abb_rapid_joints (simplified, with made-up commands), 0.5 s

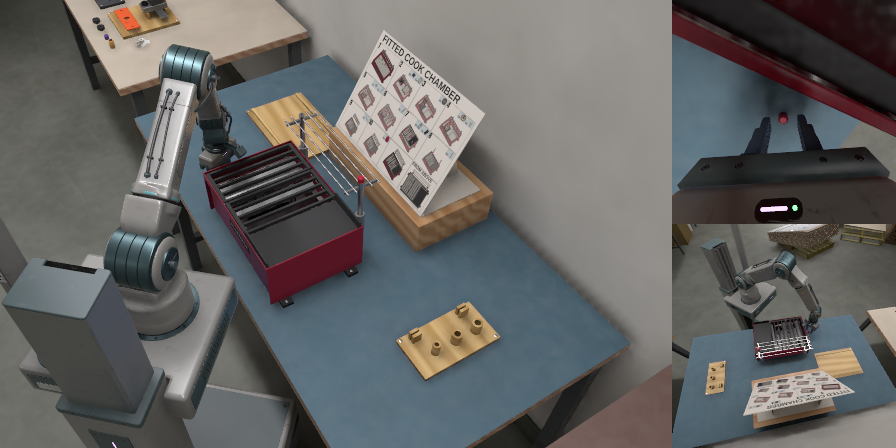R joints 3 53 12 97 -18 33 129, 591 59 33, -1 0 -100, -95 31 1, 37. Torso joints 541. Base. Camera -607 -519 1252, 66 14 -74, 20 -98 0
MoveAbsJ [2.6,52.7,12.3,96.8,-18.0,33.0,128.5], v10, fine, tool0;
g_MoveTo 37.0;
Set_torso [541.4];
Set_base [0.0,0.0,0.0];

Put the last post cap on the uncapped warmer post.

MoveAbsJ [2.0,54.8,11.5,96.1,-18.1,31.4,128.6], v40, fine, tool0;
